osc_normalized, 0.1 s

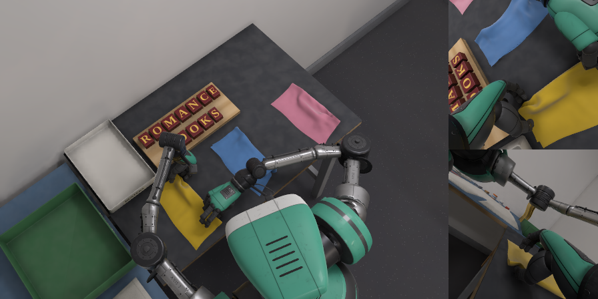R 411 31 28, 0 56 -83, 1 83 56, 41, tips 15 21 124, 23 77 126, 6 77 125, -10 40 66, -22 39 60. L 600 26 29, 0 55 -83, 1 83 55, 45, tips 15 -17 124, 24 -76 125, 6 -77 125, -10 -40 66, -22 -39 60. Base. Camera -12 259 1520, 36 -25 -90, -64 -77 -4

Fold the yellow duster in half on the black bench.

[0.000, -0.012, 0.017, 0.000, 0.000, 0.000, -0.13, 0.000, -0.008, 0.000, 0.000, 0.000, 0.000, 0.000, 0.000, 0.000, 0.000, 0.000, 0.000, 0.000, 0.000, 0.000, 0.000, -0.009, 0.019, 0.000, 0.000, 0.000, 0.06, 0.000, 0.000, 0.000, 0.000, -0.007, 0.000, 0.000, 0.000, 0.000, 0.000, 0.000, 0.000, 0.000, 0.000, 0.000, 0.000, 0.000, 0.000]
